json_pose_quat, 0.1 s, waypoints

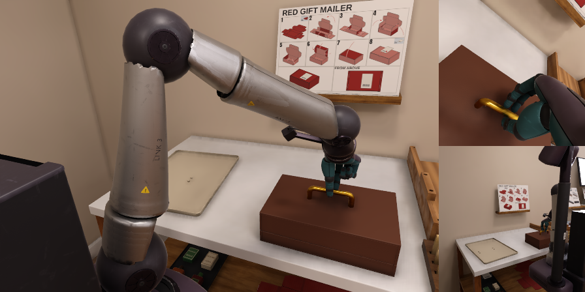R 463 -280 128, 0 0 -100, 100 -7 0, 15, tips 15 32 125, 24 61 125, 6 62 125, -10 41 57, -22 40 52. Base. Camera -203 -313 521, 82 42 -39, 42 -90 -7
{"arm": {"position": [0.463, -0.280, 0.128], "rotation": [0.000, -0.733, -0.680, -0.002], "gripper": 0.015, "thumb": [0.015, 0.032, 0.125], "index": [0.024, 0.061, 0.125], "middle": [0.006, 0.062, 0.125], "ring": [-0.010, 0.041, 0.057], "little": [-0.022, 0.040, 0.052]}, "base": [0.000, 0.000, 0.000]}

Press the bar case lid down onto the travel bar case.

{"arm": {"position": [0.463, -0.280, 0.131], "rotation": [0.000, -0.733, -0.681, -0.004], "gripper": 0.035, "thumb": [0.015, 0.022, 0.124], "index": [0.024, 0.071, 0.125], "middle": [0.006, 0.072, 0.125], "ring": [-0.010, 0.040, 0.060], "little": [-0.021, 0.040, 0.055]}}
